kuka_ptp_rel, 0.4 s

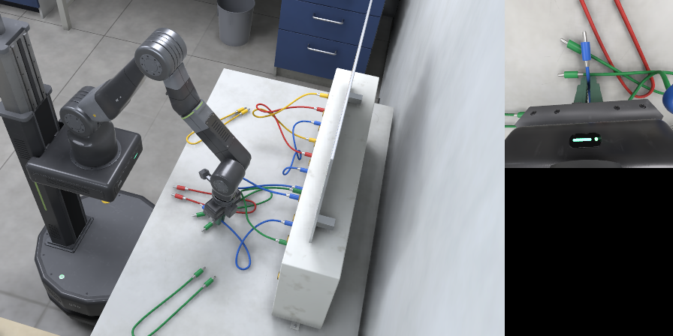R joints 9 48 86 2 52 -165, 532 -130 824, -10 5 -99, 43 90 0, 5. Torso joints 430. Base. Camera 805 -1040 2190, -13 64 -76, 96 27 6

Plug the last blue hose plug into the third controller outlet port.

PTP_REL {A1 4.61, A2 -4.85, A3 7.36, A4 1.31, A5 -2.89, A6 7.11}
GRIP(0.0)
